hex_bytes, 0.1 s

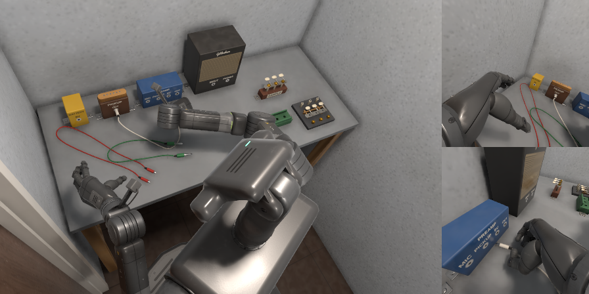R -23 1005 767, -34 85 41, 78 1 63, 9, tips 17 30 106, 18 64 108, 6 43 74, -10 40 66, -22 39 60. L -198 878 420, -1 60 80, 96 23 -17, 96, tips 15 12 123, 21 -106 124, 4 -106 125, -13 -107 122, -28 -104 102. Base. Camera 1854, 14 85 52, 99 -16 0

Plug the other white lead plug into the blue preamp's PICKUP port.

80480681A7F37C77FFE65800800800800800800800800800800800800800800800800800800800800800000800800800800800800800800800800800800800800800800800800
